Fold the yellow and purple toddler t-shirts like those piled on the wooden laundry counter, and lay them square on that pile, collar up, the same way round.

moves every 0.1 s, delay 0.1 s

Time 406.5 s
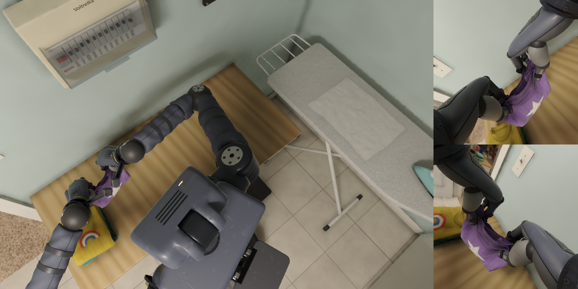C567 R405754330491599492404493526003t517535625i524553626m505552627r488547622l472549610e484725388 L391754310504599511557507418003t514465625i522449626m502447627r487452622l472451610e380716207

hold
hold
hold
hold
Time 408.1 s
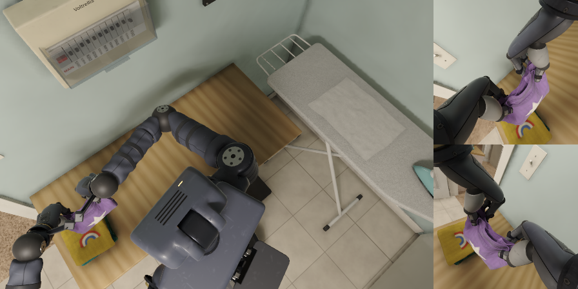C567 R395749301499599484411506545003t517535625i524553626m505552627r488547622l472549610e455724367 L377749285515599500540494408003t514465625i522449626m502447627r487452622l472451610e385709184

R494501470496505497500e480476484 L491501473495505496500
R495501470496505497500e482481482 L492501473496505496500
R496501470496504497500e484491478 L492502473496504497500
R496502470496504497500e486500475 L493503472496504497500
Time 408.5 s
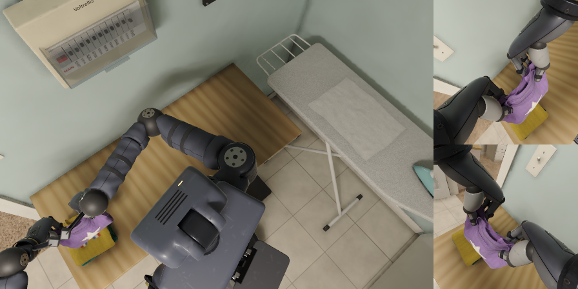C567 R392749288502598479415513551003t516535625i524553626m505552627r488547622l472549610e446715359 L374749273520598493533487406002t515465625i522449626m502447627r487452622l472451610e389707177

R497503470496505497500e487502474 L494503472496505497500
R498504470496505497500e487493475 L495504472496505497500
R498504472496504497500e489486481 L496505474496504497500
R499502483e493488488 L498503484497503498500
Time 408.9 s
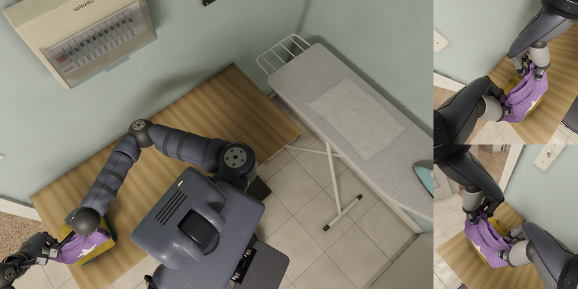C567 R391751274505596473419520556003t516535625i524553626m505552627r488547622l472549610e440714348 L371751260524596486525480405002t515465625i522449626m502447627r487452622l472451610e393706171

R500501494e498495497 L500501495
hold
hold
hold
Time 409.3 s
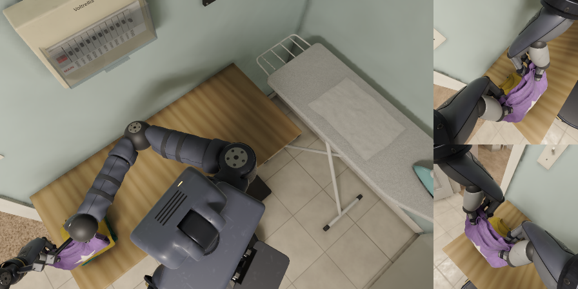C567 R391751271506596472420521556003t516535625i524553626m505552627r488547622l472549610e438711345 L371751258525596484523478405002t515465625i522449626m502447627r487452622l472451610e394705169

hold
hold
hold
hold
